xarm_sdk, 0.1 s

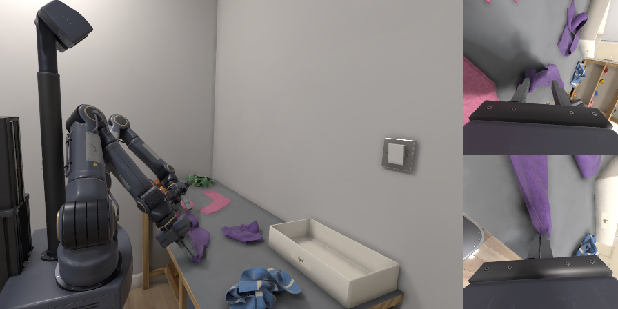R 354 -126 781, 55 -29 -79, 70 -36 62, 3. L 422 171 814, 24 -75 -61, 19 -58 79, 46. Base. Camera 94 -906 1231, 44 89 -14, 90 -44 4
right.set_servo_cartesian([354.4, -125.8, 781.4, 141.8, 0.2, 62.6])
right.set_gripper_position(21)
left.set_servo_cartesian([421.6, 170.6, 813.6, 127.9, 0.4, 17.9])
left.set_gripper_position(354)
base.move(0.0, 0.0, 0.0)

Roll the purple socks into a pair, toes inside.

right.set_servo_cartesian([359.0, -123.7, 791.5, 141.6, 0.1, 63.1])
right.set_gripper_position(2)
left.set_servo_cartesian([418.5, 183.9, 816.4, 128.9, 0.3, 17.1])
